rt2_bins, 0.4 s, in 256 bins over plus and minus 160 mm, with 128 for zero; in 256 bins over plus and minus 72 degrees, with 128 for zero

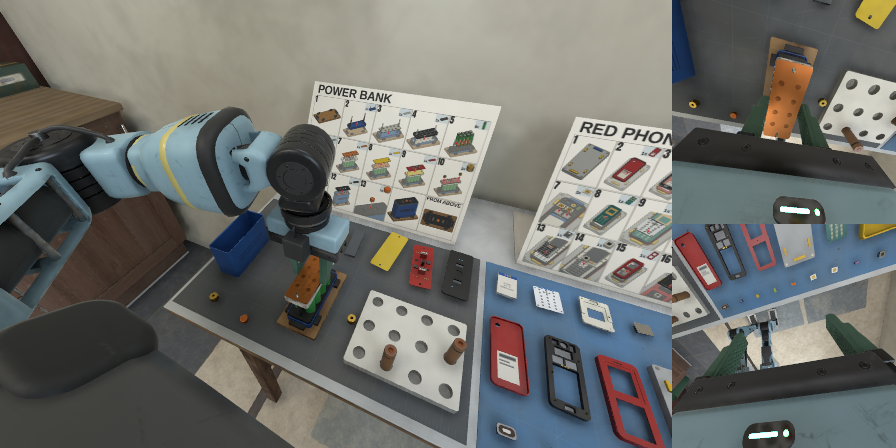R 371 -313 228, 0 0 -100, 0 -100 0, 110. L 435 210 89, -1 1 -100, 7 -100 -1, 41. Base. Head 28 43. Camera 203 39 464, 64 34 -68, 47 -88 0

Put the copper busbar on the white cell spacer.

0 128 128 128 128 128 128 0 128 128 128 128 128 128 137 128 128 128 128 128
